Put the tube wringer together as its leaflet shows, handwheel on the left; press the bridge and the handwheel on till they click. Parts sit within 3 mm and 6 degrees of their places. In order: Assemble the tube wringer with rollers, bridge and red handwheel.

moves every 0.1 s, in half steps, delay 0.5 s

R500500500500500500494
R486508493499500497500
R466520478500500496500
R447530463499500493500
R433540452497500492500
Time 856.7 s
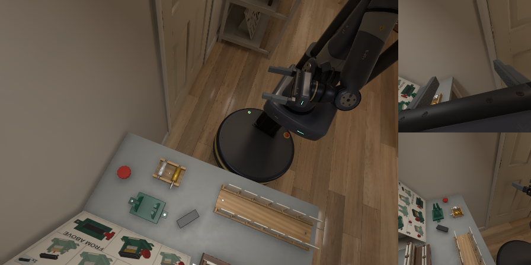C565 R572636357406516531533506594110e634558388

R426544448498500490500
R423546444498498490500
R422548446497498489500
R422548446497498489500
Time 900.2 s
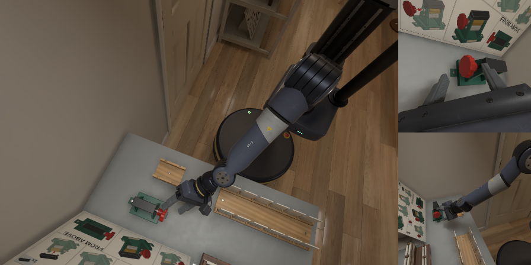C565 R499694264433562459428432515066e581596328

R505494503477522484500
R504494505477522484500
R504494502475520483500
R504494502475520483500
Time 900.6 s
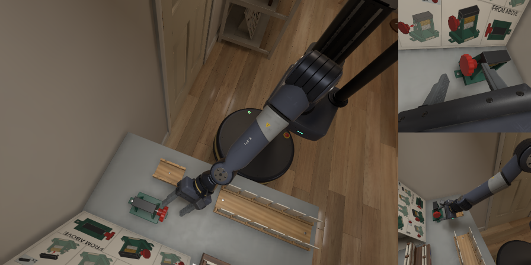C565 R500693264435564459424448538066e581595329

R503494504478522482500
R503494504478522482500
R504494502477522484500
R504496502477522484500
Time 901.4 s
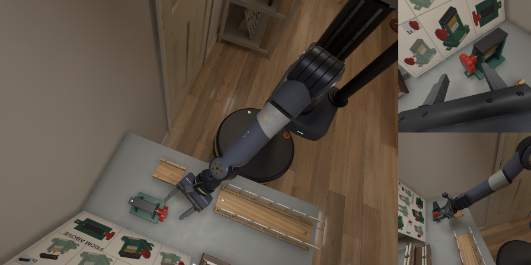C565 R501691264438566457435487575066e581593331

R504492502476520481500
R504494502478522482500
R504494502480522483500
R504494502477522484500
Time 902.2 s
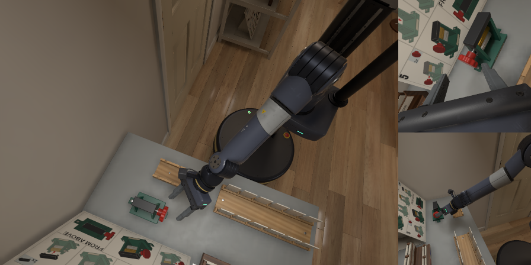C565 R502689265441567455466530589066e582591332

R502494501477522484500
R504494502478522482500
R504494502478522482500
R504494502481518485500
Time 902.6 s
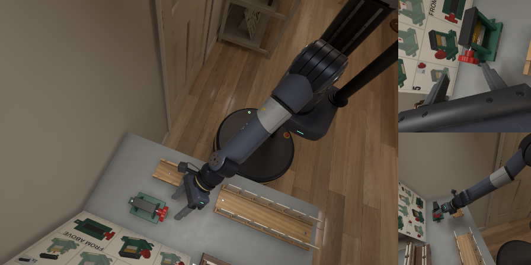C565 R502688265441566453486549586066e582590333

R501496503489508492500
R501496503496502498500
hold
R502498501
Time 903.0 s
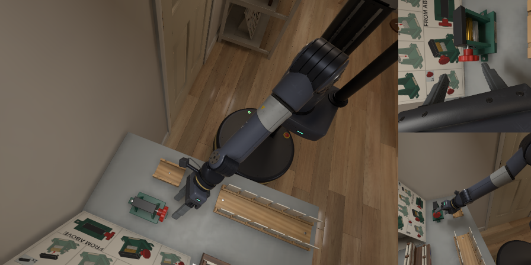C565 R502688265442566452505562578066e582590334

R502498501496504498500
R502496501487512491500
R502494501481520485500
R503494504478522482500
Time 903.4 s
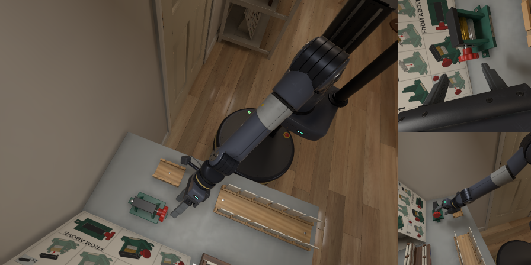C565 R503687265442565451519569569066e582589334

R504494502477522484500
R501494503477522484500
R501494503476524481500
R503492504476524481500
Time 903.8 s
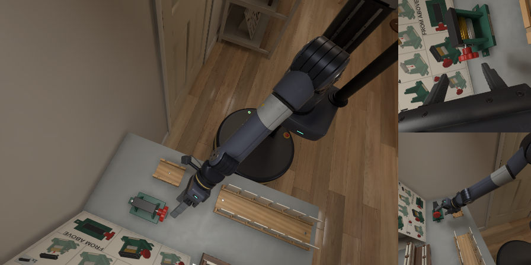C565 R503687265442565451522571567066e582589334

R504492502477522484500
R504494502477522484500
R502494501477522484500
R502492501477522484500
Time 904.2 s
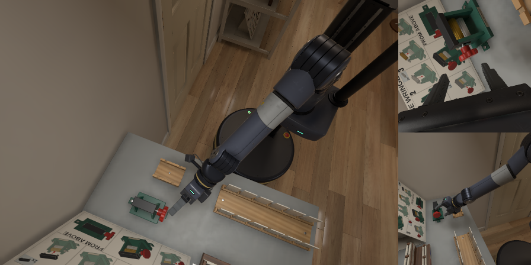C565 R503686265442564449543577547066e583588335

R504492502477522484500
R504494502477522484500
R504494502478524482500
R503494504478524482500
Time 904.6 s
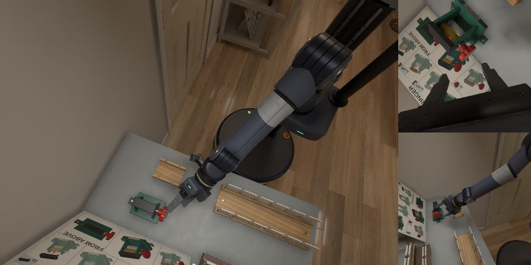C565 R503684265442563448561576524066e583588335

R501494503477524484500
R502494501477524484500
R502492501477522484500
R502492501478522482500
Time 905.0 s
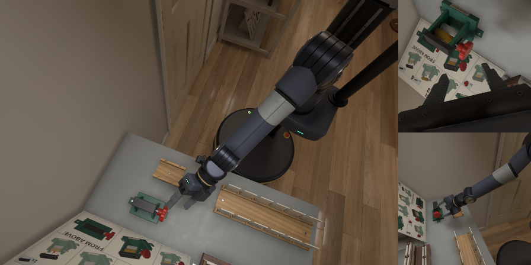C565 R503683265441561447572569500066e583587336

R504494502478522482500
R504492502477522484500
R501492503477524484500
R501492503477524484500
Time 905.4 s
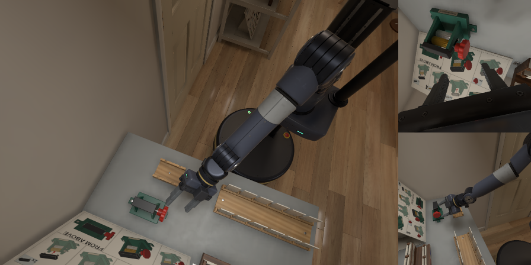C565 R504682265440560447579556474066e584587336

R502494501477522484500
R501492503475522483500
R501492503476522481500
R503492504478522482500
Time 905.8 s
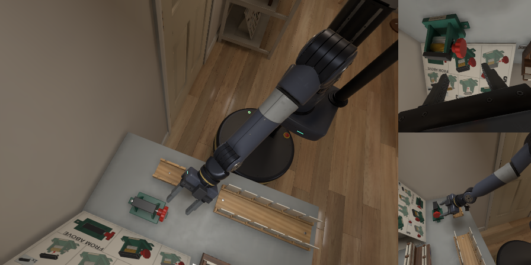C565 R504681265439559447579539452066e585586336

R504494502477522484500
R501494503477524484500
R501494503477524484500
R501492503477522484500
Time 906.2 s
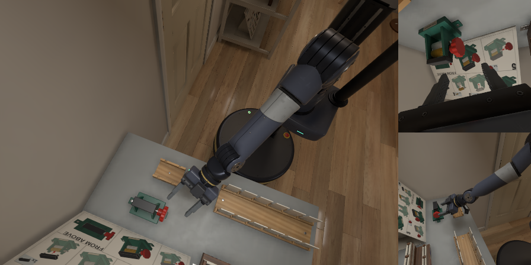C565 R504680265437557448572519433066e585585336

R501494503475522483500
R501494503475524483500
R501494503477522484500
R501492503476522485500
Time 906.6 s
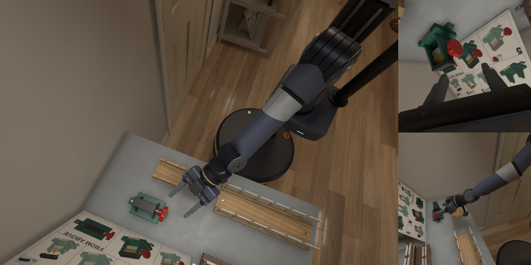C565 R504679266436557449562500422066e586585336

R501492503474524484500
R504492502477524484500
R503492504477522484500
R501492503477522484500
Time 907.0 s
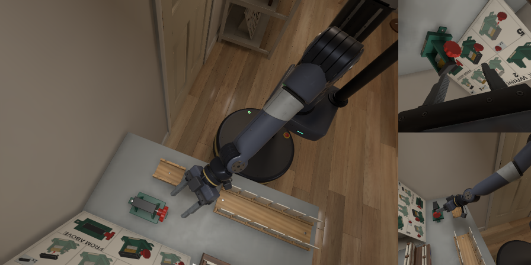C565 R504678266434556451543475413066e587584336

R501494503475522483500
R502494501476522485500
R501494503476522485500
R501492503476522485500
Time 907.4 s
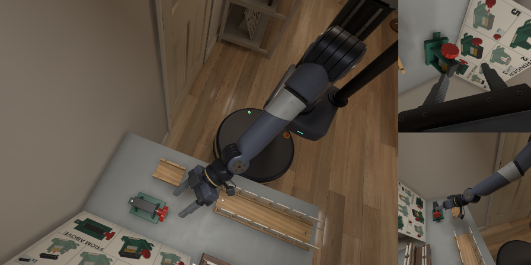C565 R504676266432556453523455414066e588584336

R500494504479522484500
R503494504479520484500
R501494503481518488500
R501496503489510494500
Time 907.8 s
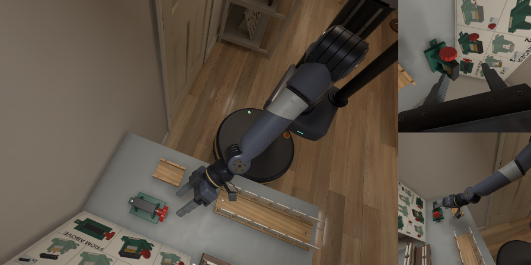C565 R504675266431556454502438422066e589583336

R502498501496502498500
hold
hold
hold
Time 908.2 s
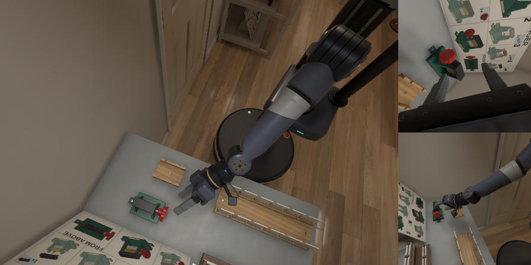C565 R504674267430556456482426435066e589583336

hold
R498500504
hold
hold
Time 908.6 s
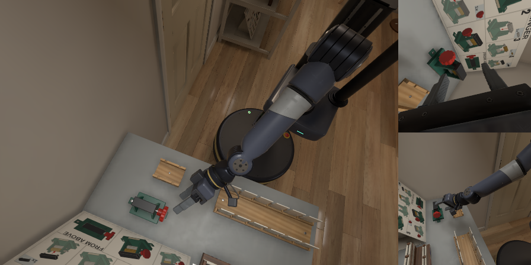C565 R505674267429556457477424439066e590582336

hold
hold
hold
hold
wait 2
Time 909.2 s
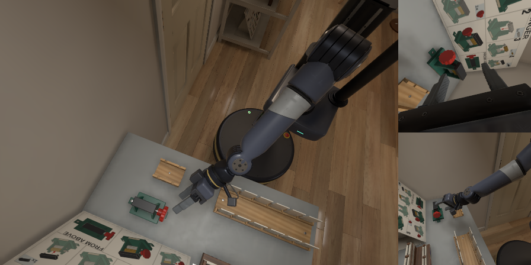C565 R504674267429556457477424439066e589583336

hold
hold
hold
hold
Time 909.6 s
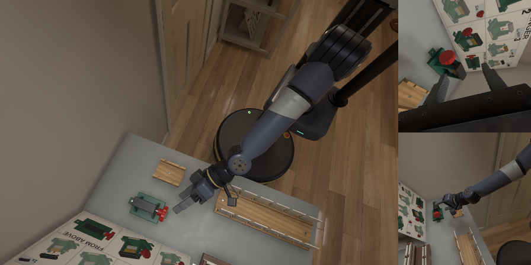C565 R504674267429556457477424439066e589583336

hold
hold
hold
hold
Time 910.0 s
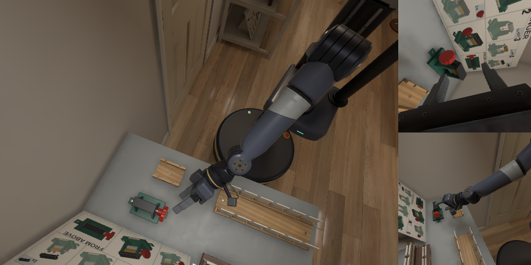C565 R504674267429556457477424439066e589583336

done
